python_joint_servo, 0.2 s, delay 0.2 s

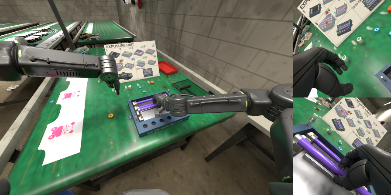R joints 98 41 -110 123 29 -56 86, 525 -54 53, 29 12 -95, 88 35 31, 9, tips 13 30 104, 18 52 104, 4 52 102, -9 34 56, -18 33 50. L joints 127 34 -126 107 76 -67 91, 562 159 131, 0 0 -100, -95 -31 0, 27, tips 13 -20 104, 20 -59 105, 5 -59 105, -8 -34 56, -18 -33 50. Torso joints 588. Base. Head 0 42. Camera 138 0 465, 74 0 -67, 0 -100 0
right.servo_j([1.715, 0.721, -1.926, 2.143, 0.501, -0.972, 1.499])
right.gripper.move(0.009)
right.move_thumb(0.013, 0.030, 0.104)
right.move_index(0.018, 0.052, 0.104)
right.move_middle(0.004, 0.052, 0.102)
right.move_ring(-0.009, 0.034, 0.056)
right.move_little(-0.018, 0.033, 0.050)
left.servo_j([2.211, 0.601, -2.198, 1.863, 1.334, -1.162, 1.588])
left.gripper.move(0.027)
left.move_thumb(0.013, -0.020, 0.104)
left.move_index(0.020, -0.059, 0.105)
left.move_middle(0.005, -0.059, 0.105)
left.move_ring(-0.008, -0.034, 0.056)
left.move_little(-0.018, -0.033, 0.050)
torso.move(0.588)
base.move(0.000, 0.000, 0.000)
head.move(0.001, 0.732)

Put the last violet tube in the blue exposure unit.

right.servo_j([1.699, 0.756, -1.932, 2.129, 0.493, -0.878, 1.471])
right.gripper.move(0.000)
right.move_thumb(0.015, 0.048, 0.097)
right.move_index(0.018, 0.044, 0.101)
right.move_middle(0.004, 0.045, 0.099)
left.servo_j([2.210, 0.600, -2.198, 1.863, 1.333, -1.162, 1.589])
left.gripper.move(0.026)
left.move_middle(0.004, -0.059, 0.104)
left.move_ring(-0.008, -0.034, 0.055)
left.move_little(-0.017, -0.032, 0.050)
head.move(-0.002, 0.732)
